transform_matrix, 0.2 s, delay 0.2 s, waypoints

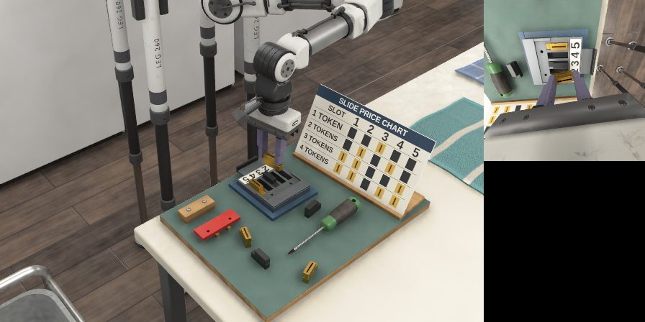R 640 -128 98, 2 -1 -100, -94 -33 -1, 33. Camera 1483 -721 915, -66 41 -63, 52 85 0
matrix: 0.329 -0.944 0.019 0.640 -0.944 -0.329 -0.013 -0.128 0.018 -0.013 -1.000 0.098; gripper: 0.033

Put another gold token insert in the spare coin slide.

matrix: 0.142 -0.990 -0.002 0.646 -0.990 -0.142 0.002 -0.103 -0.002 0.002 -1.000 0.075; gripper: 0.000
